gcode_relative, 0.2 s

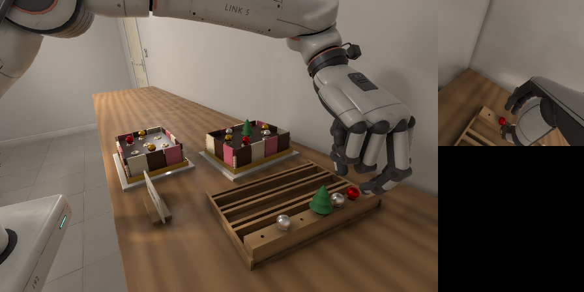R 776 -164 897, -1 1 -100, 8 -100 -1, 35, tips 21 38 177, 34 94 178, 9 95 178, -14 57 94, -30 56 85. Camera 438 -406 1121, 27 87 -41, 94 -33 -6

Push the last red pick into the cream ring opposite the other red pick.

G91 G1 X0.8 Y-1.6 Z-2.0 A0.0 B0.0 C0.0 S35.1
